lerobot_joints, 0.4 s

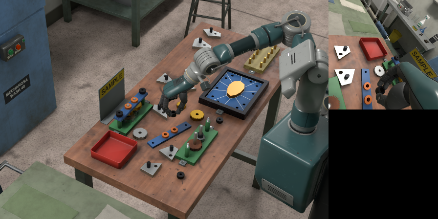R joints 113 43 -115 111 -90 42 -156, 522 -29 111, -2 1 -100, 69 72 -1, 13, tips 15 34 124, 24 61 125, 7 62 125, -10 42 56, -22 42 51. Torso joints 641. Base. Camera -361 1112 1347, 48 -59 -65, -76 -65 3
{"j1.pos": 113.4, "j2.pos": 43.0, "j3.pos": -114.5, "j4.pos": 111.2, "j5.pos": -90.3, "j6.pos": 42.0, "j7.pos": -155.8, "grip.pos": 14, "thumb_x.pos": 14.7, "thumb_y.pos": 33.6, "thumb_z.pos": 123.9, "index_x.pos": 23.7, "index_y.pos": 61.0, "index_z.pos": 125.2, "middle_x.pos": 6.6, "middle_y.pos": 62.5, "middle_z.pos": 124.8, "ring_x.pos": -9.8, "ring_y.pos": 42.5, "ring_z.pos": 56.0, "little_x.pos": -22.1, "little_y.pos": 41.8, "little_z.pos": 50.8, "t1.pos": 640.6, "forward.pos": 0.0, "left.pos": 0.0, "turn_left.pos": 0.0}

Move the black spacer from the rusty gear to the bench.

{"j1.pos": 105.0, "j2.pos": 38.1, "j3.pos": -116.9, "j4.pos": 100.0, "j5.pos": -95.1, "j6.pos": 36.0, "j7.pos": -156.3, "grip.pos": 0, "thumb_x.pos": 15.8, "thumb_y.pos": 45.6, "thumb_z.pos": 119.9, "index_x.pos": 22.6, "index_y.pos": 54.9, "index_z.pos": 122.9, "middle_x.pos": 5.9, "middle_y.pos": 55.4, "middle_z.pos": 121.7, "ring_x.pos": -9.9, "ring_y.pos": 42.6, "ring_z.pos": 55.8, "little_x.pos": -21.8, "little_y.pos": 41.9, "little_z.pos": 50.6, "t1.pos": 640.0, "forward.pos": -0.1, "left.pos": 0.0, "turn_left.pos": 0.0}
